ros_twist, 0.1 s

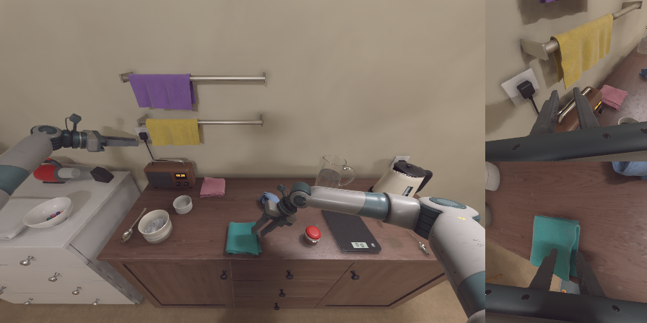R 533 -66 166, 0 51 -86, 0 -86 -51, 36. L 817 511 438, 66 -62 -42, -68 -73 0, 30. Base. Head 0 35. Camera 144 1 802, 82 0 -58, 0 -100 0

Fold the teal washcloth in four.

right_twist: {linear: {x: 0.000, y: 0.029, z: 0.058}, angular: {x: -0.49, y: 0.01, z: -0.01}}
right_gripper: {position: 0.036}
left_twist: {linear: {x: 0.000, y: 0.000, z: 0.000}, angular: {x: 0.00, y: 0.00, z: 0.00}}
left_gripper: {position: 0.030}
cmd_vel: {linear: {x: 0.000, y: 0.000}, angular: {z: 0.00}}
head: {pan: 0.00, tilt: 0.00}
